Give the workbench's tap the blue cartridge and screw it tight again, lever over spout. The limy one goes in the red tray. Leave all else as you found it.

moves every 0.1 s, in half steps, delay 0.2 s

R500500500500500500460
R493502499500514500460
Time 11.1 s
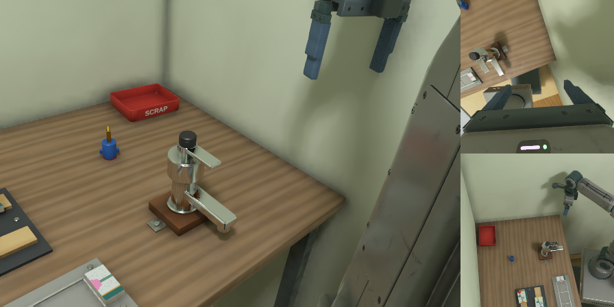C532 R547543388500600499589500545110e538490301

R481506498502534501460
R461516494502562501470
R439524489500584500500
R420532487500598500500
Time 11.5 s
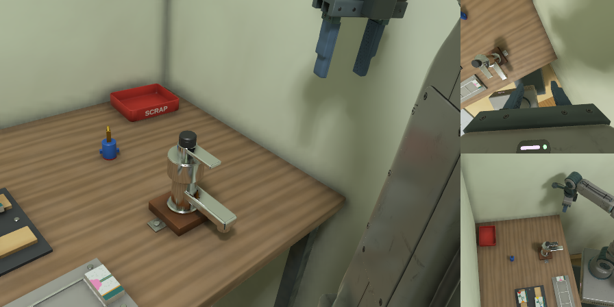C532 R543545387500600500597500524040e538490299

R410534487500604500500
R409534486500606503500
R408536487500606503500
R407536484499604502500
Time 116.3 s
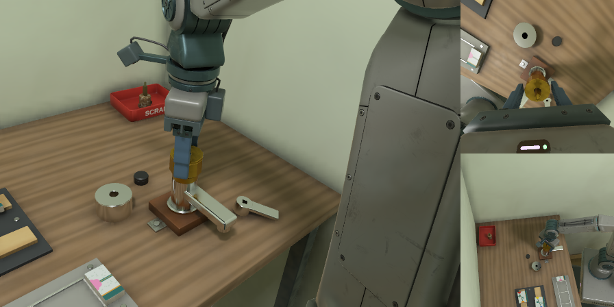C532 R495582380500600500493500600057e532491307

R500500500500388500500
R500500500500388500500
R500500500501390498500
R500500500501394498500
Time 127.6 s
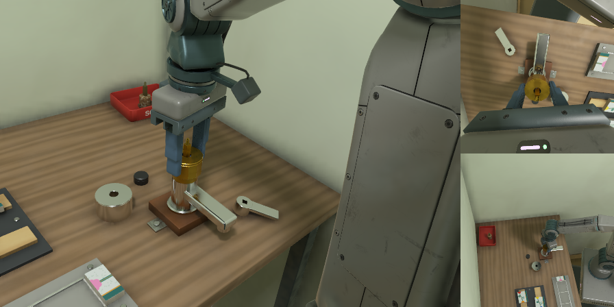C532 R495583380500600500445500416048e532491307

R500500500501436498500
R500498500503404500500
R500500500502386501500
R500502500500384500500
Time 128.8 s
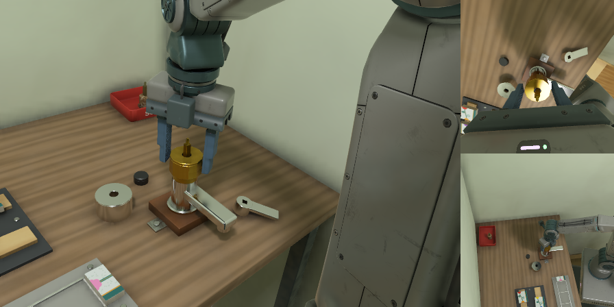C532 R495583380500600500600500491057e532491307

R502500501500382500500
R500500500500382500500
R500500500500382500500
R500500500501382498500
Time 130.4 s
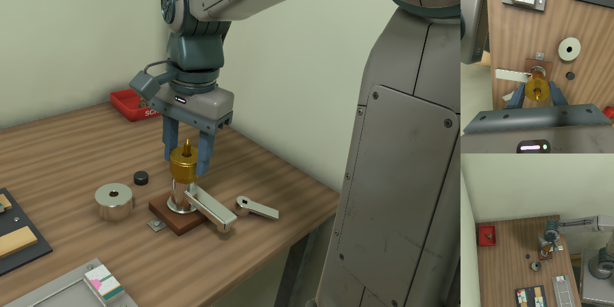C532 R495583380500600500416500555048e532491307

R500500500500610503490
R500500500500616503500
R499500502500616503500
R499500502500616503500
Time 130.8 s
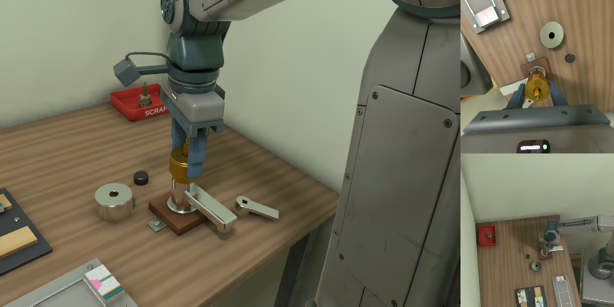C532 R495583380500600500471500596048e532491307

R499500502499616502500
R499500502499616502500
R499500502499614502500
R499500502500614503500
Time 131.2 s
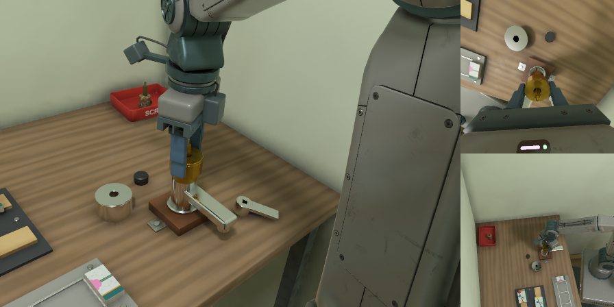C532 R495583380500600500550500587048e532491307

R499500502500616503500
R499500502500616503500
R499500502500616503500
R499500502500616503500
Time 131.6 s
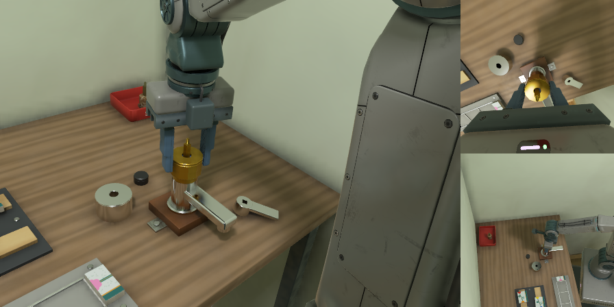C532 R495583380501600500597499524048e531491307

R499500502500616503500
R499500502500616503500
R499500502500616503500
R499500502502616504500
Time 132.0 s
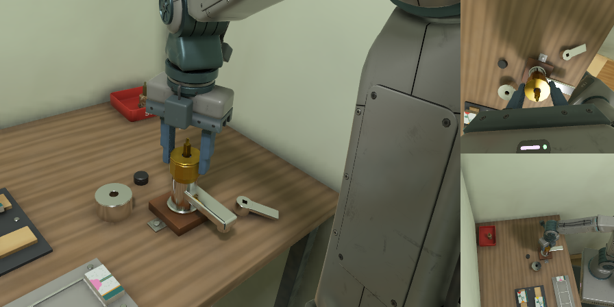C532 R495583380501600500584499446048e531491308

R499500502502614504500
R499500502502612504500
R499500502502594501500
R500500500502572501500
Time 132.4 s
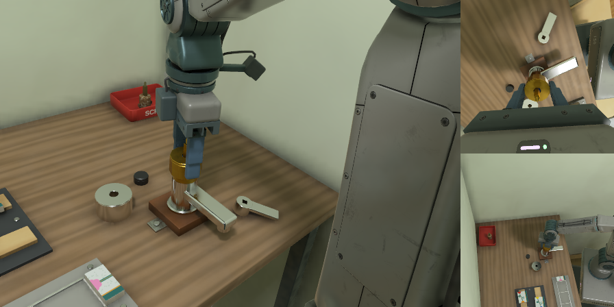C532 R495583380500600499520499402048e531491308

R500500500502550501500
R500500500502538501500
R500500500502524501500
hold
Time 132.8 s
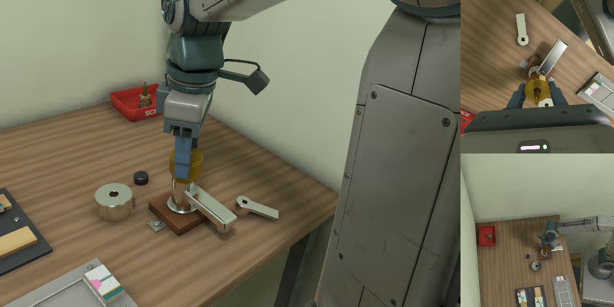C532 R495583380500600499482499402048e531491307

hold
R500500500501506498519
hold
hold
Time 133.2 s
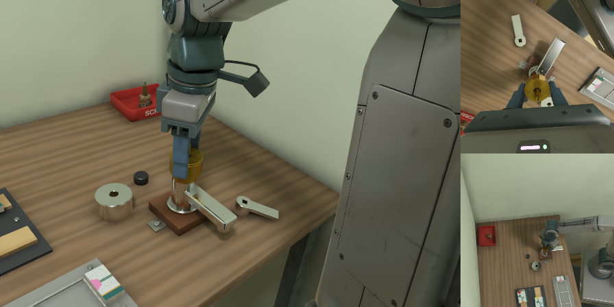C532 R495583380500600500479500402056e532491307

hold
R500496500
R500478500
R497460500500498500500
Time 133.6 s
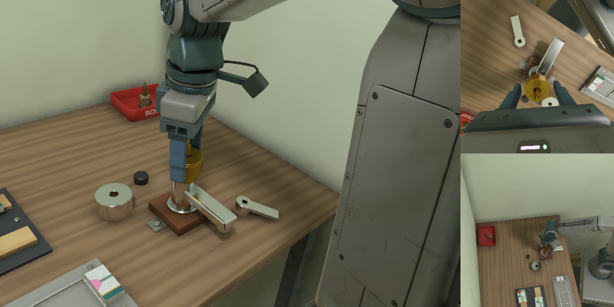C532 R495583380500600500477500403067e532491307

R481458498500488500500
R460474496500474500507
R430504495500458500500
R413532494500446500500
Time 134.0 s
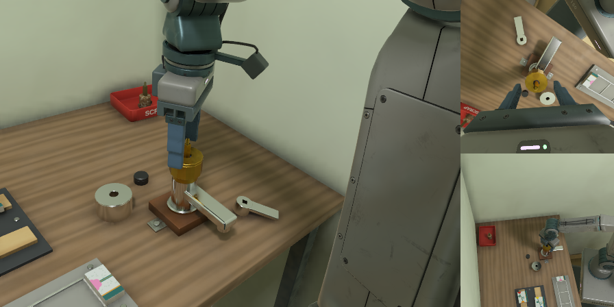C532 R491576380500600500485500401074e532491306

R408552493500440500500
R419558492500438500500
R440556495500440500500
R458550497500442500500e481510536
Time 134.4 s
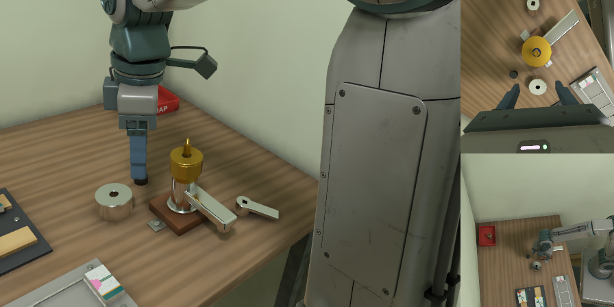C532 R474585378501600500526500403074e524493314

R478538498502450501500
R493524499500464503500
R498512499500480500500
hold
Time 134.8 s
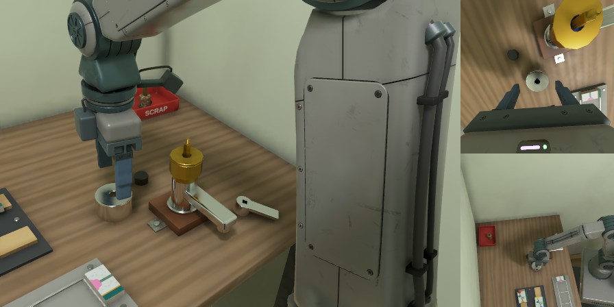C532 R468593378500600500557500418074e522494320

hold
R500498500
hold
hold
R500514500
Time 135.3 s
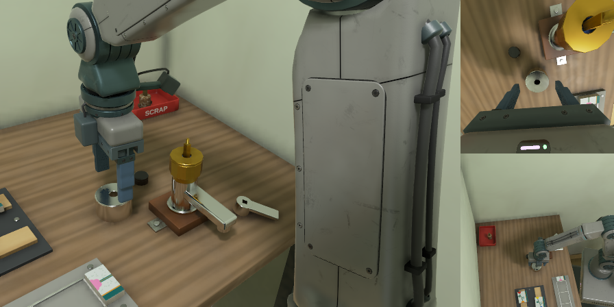C532 R468593378500600500560500420074e521494320

R500530500
R500542500
R500542500
R501534498
R500522500
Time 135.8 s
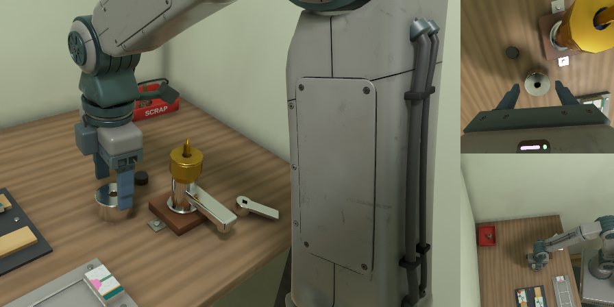C532 R468600378500600500560500420074e519495323

hold
R500502500
hold
R500500500500500500460
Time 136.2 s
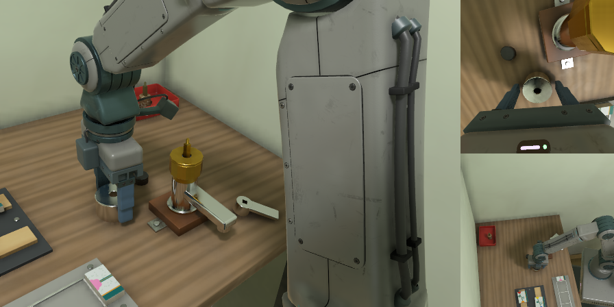C532 R468603378500600500560500420074e519496324

R500500500500500500460
R500500500500500500460
R500500500500500500490
R500500500499500502490
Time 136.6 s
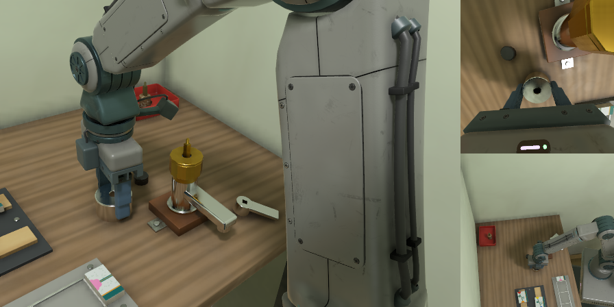C532 R468603378500600500560500420055e519496324

R500500500499500502490
hold
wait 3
R500488500
R501472498500498500500
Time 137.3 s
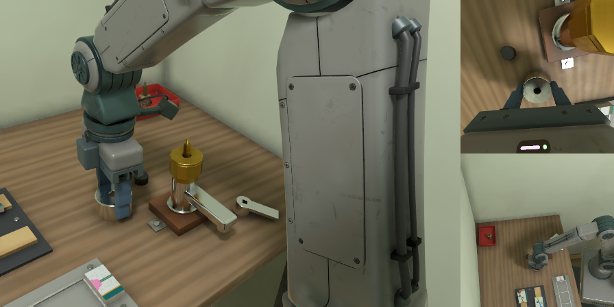C532 R468603378500600500560500420055e519496325

R503446500501486498500
R507424501503470497500
R513406503505454497500
R522400502505442497500
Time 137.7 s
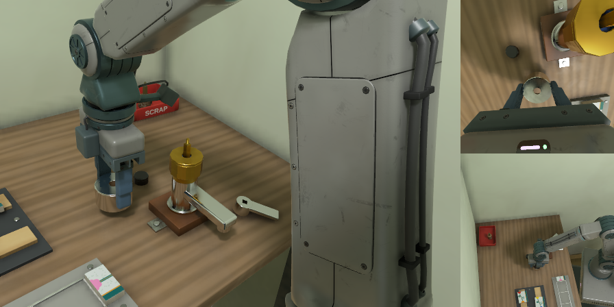C532 R468594378501600501567500426055e521494320

R533402501507434495500
R544408502507434495500
R556416504505434497500
R566426504507434498500
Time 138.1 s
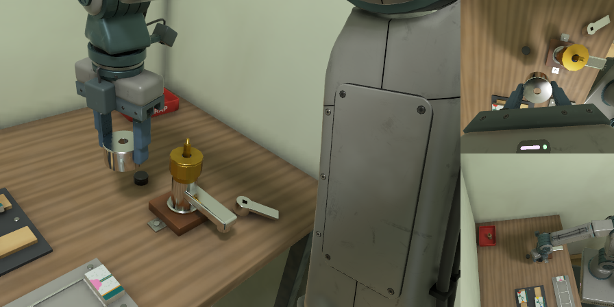C532 R475574378502600506592501461055e528491310

R573444505507434498500
R576464505507436498500
R564494503506444499500
R547520502506458499500
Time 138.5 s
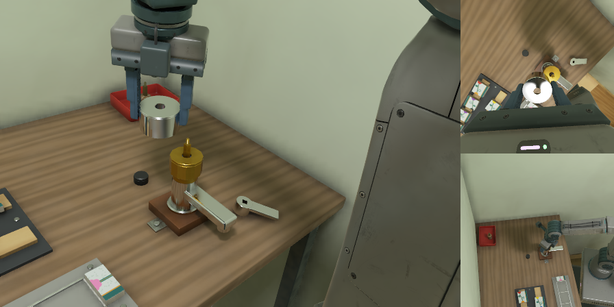C532 R489562379499599510600500506055e534490298

R524542502503476500500
R509554502
R502546501
R500530500
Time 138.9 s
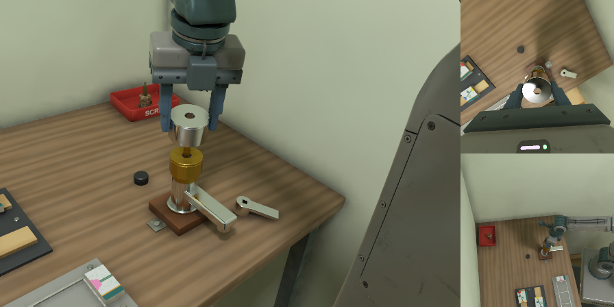C532 R495569379496599512597500526055e536490296

R500514500
hold
hold
hold
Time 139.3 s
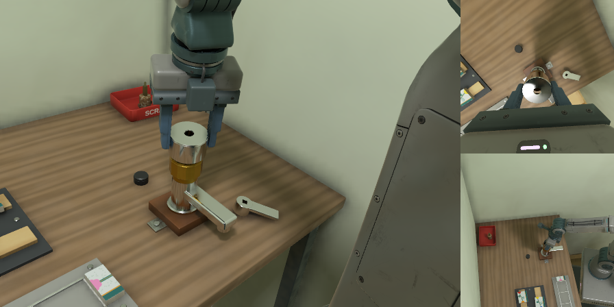C532 R495573379497599512597500526055e536490297

R500502500
R500506500
R500508500
R499508502
R499506504
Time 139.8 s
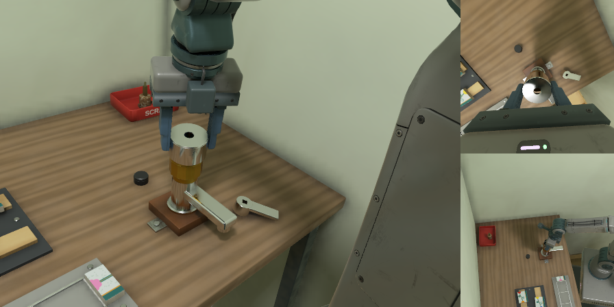C532 R495574379497599512597500526055e535490297

R499506504498500499500
R500506503497500497500
R499508502493500497500
R499510502490500497500
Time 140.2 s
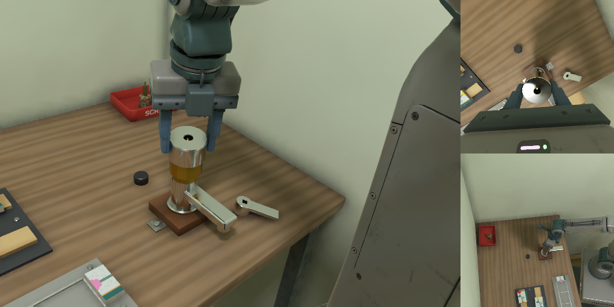C532 R495576380497599511597500526055e535490299

R499512502488500498500
R500512500488500498500
R500510500491500498500
R500510500
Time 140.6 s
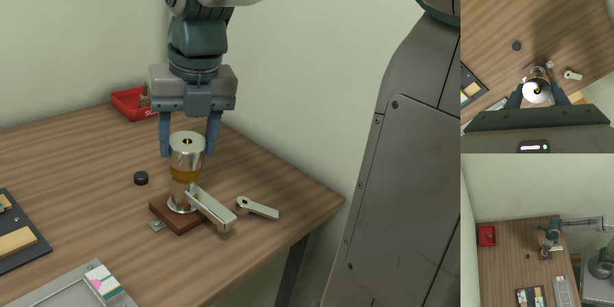C532 R495578380499600503597500526055e533491304

R500512500498500499500
R501512498498500499500
R500512500
R500512500
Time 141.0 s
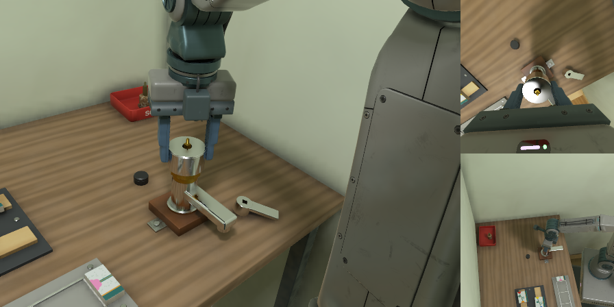C532 R495580380500600500597500526055e532491306

R500512500
R500510500
R500506500
hold
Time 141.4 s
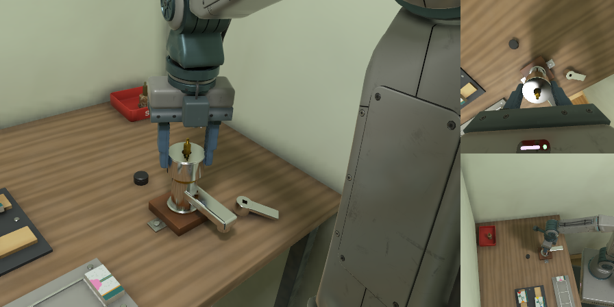C532 R495583380500600500597500526055e532491307

hold
hold
R500500500500500500518
hold
hold
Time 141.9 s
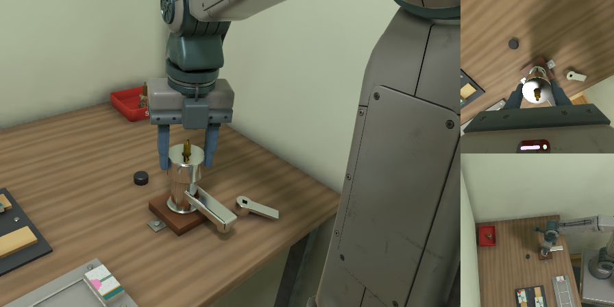C532 R495583380500600500597500526063e532491307

hold
R500488500
R500468500
R512442502502492501500
R532424505503480503500
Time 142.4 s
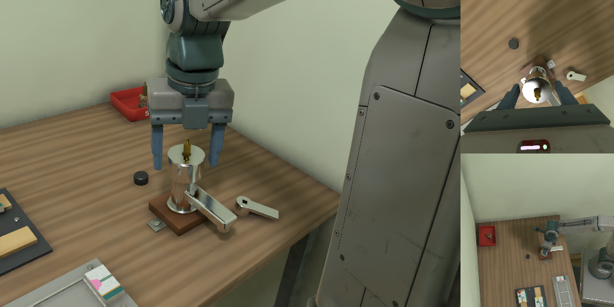C532 R495582380500600500597500526073e532491306

R559436509507462503472
R584470514510448503500
R590516516512438504500
R578558514512434507500
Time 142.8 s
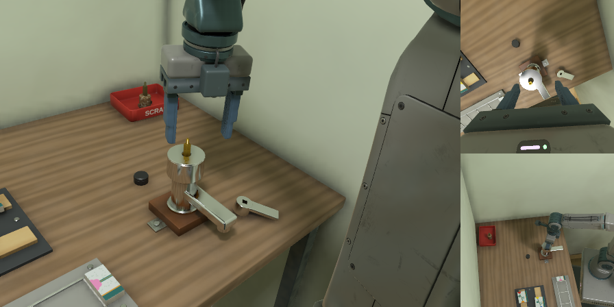C532 R503569381498600504590500543052e536490298

R558584511511432509500
R536594506508432509500
R519588505508432509500
R506574502507432511500
